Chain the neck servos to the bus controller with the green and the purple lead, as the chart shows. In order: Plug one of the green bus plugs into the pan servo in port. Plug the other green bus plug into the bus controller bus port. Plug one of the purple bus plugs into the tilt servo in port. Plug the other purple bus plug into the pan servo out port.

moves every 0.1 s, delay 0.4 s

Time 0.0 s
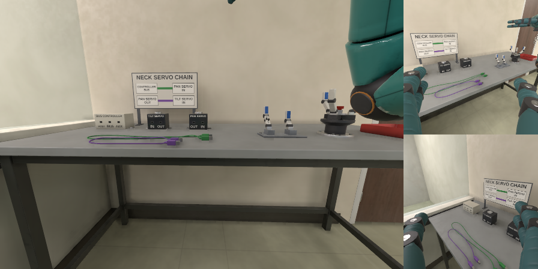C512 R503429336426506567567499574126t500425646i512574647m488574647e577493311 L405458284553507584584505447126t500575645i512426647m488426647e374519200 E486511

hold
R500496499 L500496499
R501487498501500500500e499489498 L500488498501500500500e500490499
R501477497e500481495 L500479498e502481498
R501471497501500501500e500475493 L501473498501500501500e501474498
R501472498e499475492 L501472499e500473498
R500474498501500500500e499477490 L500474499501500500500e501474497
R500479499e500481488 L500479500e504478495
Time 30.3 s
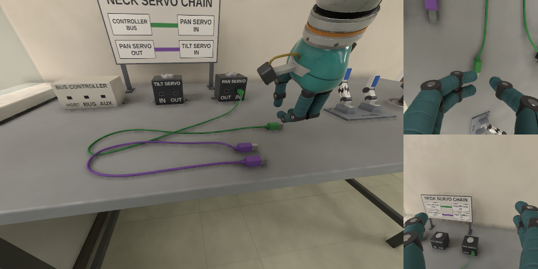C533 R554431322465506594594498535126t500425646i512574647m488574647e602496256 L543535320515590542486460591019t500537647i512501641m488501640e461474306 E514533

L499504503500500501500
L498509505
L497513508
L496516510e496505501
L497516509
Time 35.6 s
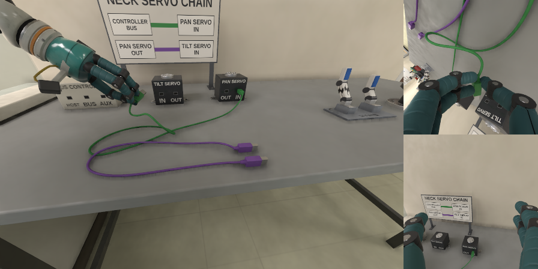C533 R554431322465506594594498535126t500425646i512574647m488574647e602496256 L455530334573565520436557551005t500522646i512501638m488499640e366471268 E514533

L457501503491490488500e494531477
L457500504492491487500e497532480
L460502504492491488500e500530485
L466506506492491489500e504532491
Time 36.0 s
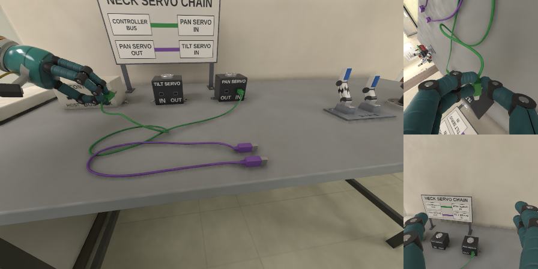C533 R554431322465506594594498535126t500425646i512574647m488574647e602496256 L436530337581553523442574534005t500522646i512501638m488499640e361475258 E514533

L472508509493492490500e508531497
L480514512494493491500e512532504
L488516513495495493500e514528508
L495514511496496495500
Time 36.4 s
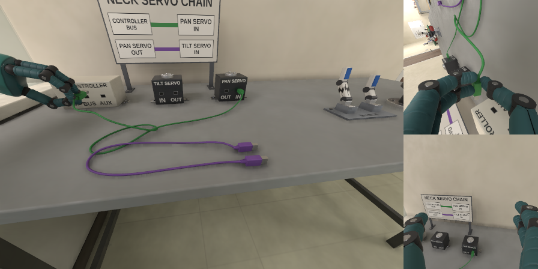C533 R554431322465507594594498535126t500425646i512574647m488574647e603496257 L418530338586541529453587515005t500522646i512501638m488499640e359488249 E514533

L499509507
L500505503499499499500
hold
hold
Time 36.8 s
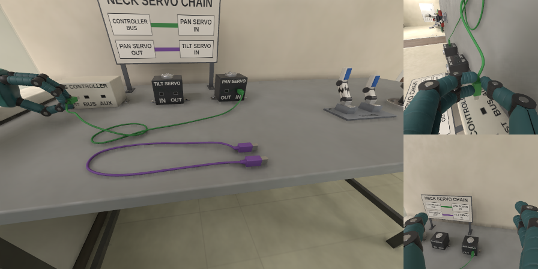C533 R554431322465506594594498535126t500425646i512574647m488574647e602496256 L408535343588532535465594502005t500522646i512501638m488499640e364501250 E514533

L499500504
L498500507501500499500
L498501510501500497500
L497501511501500497500
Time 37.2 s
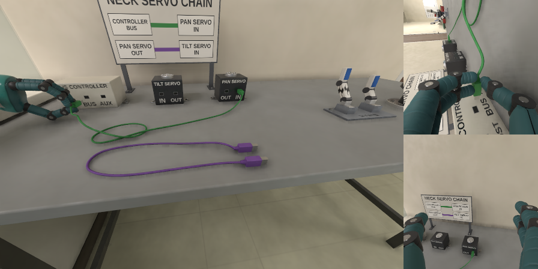C533 R554431322465506594594498535126t500425646i512574647m488574647e602496256 L408537345588531536467595499005t500522646i512501638m488499640e366504252 E514533

L496501512501500497500
L497501512501500497500
L498500509
L500500506
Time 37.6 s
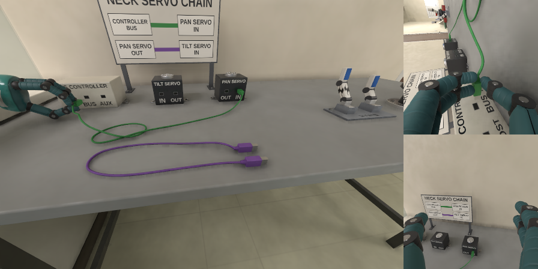C533 R554431322465506594594498535126t500425646i512574647m488574647e602496256 L407537348589528536469595500005t500522646i512501638m488499640e368505255 E514533

L500500504
L500501503
L500501503
L500500503
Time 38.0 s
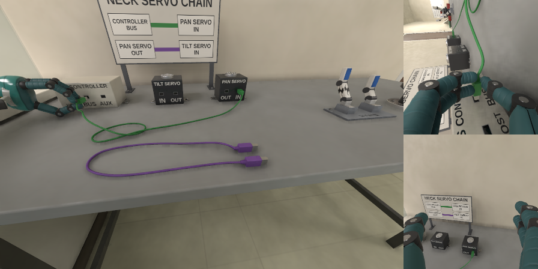C533 R554431322465506594594498535126t500425646i512574647m488574647e602496256 L406538353590524536473596501005t500522646i512501638m488499640e372507261 E514533

L500500503
L499500504
L499500505
L499500505
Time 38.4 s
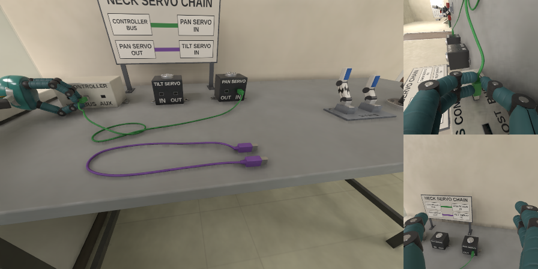C533 R554431322465506594594498535126t500425646i512574647m488574647e602496256 L406538354590525536473596501005t500522646i512501638m488499640e373507263 E514533

hold
L500500503
hold
hold
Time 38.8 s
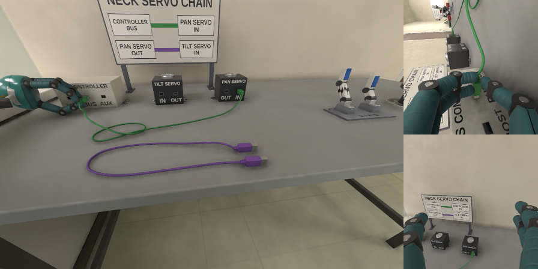C533 R557434317464506593593498536126t500425646i512574647m488574647e606499252 L408541349590525537473596501005t500522646i512501638m488499640e377510258 E514533

L499500505
L499499507
L499499509i500506498m500507497
L498500510i500510496m500511494
L498499511i500512495m500515492
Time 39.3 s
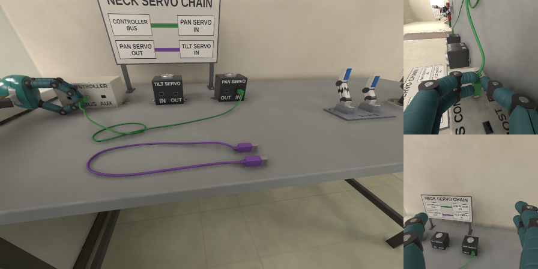C533 R557434317464506593593498536126t500425646i512574647m488574647e606499252 L408541349590525537473596501005t500522646i512501638m488499640e377510258 E514533

L498499513m500515491
L498499513i500514492m500516490
L497499513i500515490
L497499513
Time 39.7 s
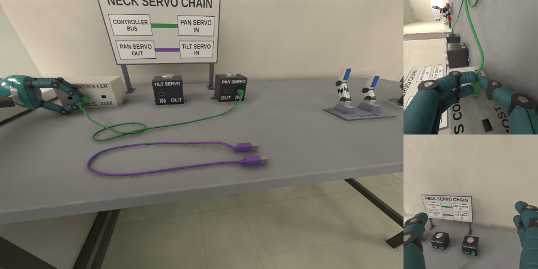C533 R557434317464506593593498536126t500425646i512574647m488574647e606499252 L407541350590525536473596500005t500520646i512500639m488498641e378510261 E514533

L497499512
L498499508
L499499503
L500499500
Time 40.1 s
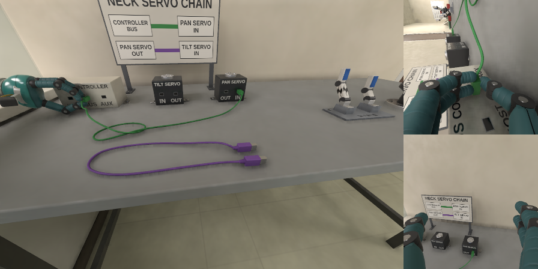C533 R556427320464506593593498536126t500425646i512574647m488574647e605493255 L407535355590525535473596500004t500521646i512500639m488498640e380503267 E514533

L501499498
L501499498
hold
hold
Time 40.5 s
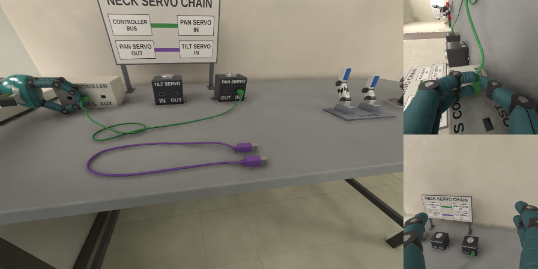C533 R557434317464506593593498536126t500425646i512574647m488574647e606499252 L407541351590525537473596500004t500521646i512500639m488498640e379509262 E514533

Lt500495497i500501502m500504500
Lt500516500i500502503m500506501
Lt500516499i500504502m500508500
Lt500516499i500503502m500510499
Lt500514498i500502500m500508497
Lt500510499i500499499m500505496
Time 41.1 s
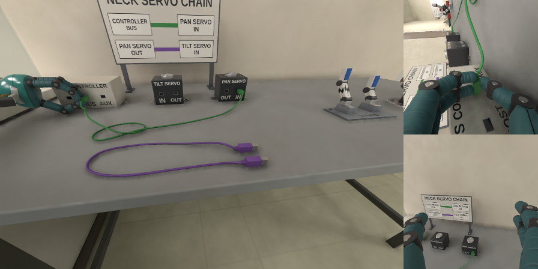C533 R554431322465506594594498535126t500425646i512574647m488574647e602496256 L406538357590525537473596501005t500521646i512500639m488498640e375507266 E514533

Lt500504500i500498499m500499498
Lt500497501m500492500
Li500498500m500492500
Lm500492500
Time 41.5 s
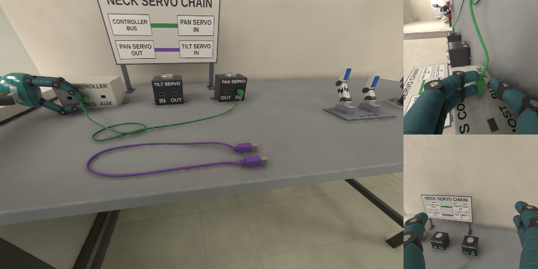C533 R556428320464506593593498536126t500425646i512574647m488574647e605493255 L407534354589524537473596502017t500538645i512503642m488505641e377504262 E514533

Lm500499501
Lt500501500m500502501
L500503499
L497503498m500503500
